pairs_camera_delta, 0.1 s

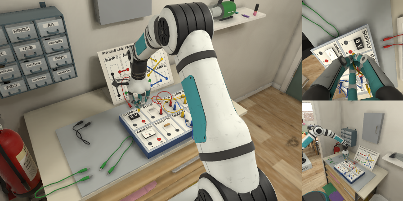R -58 17 1016, -4 79 62, 70 -42 58, 2, tips 0 -7 148, 10 -3 148, 6 8 148, -6 8 148, -8 -3 148. Base. Camera 811, 1 -77 -63

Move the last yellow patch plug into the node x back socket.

position x=+5 y=-49 z=-17 rotation rx=-0.2 ry=+3.8 rz=+2.4 grip=-2 thumb thumb_x=+0 thumb_y=+10 thumb_z=-7 index index_x=-5 index_y=+0 index_z=-3 middle middle_x=-9 middle_y=-15 middle_z=-11 ring ring_x=+8 ring_y=-15 ring_z=-10 little little_x=+4 little_y=+1 little_z=-4 | base forward=+0 left=+0 turn_left=+0.0
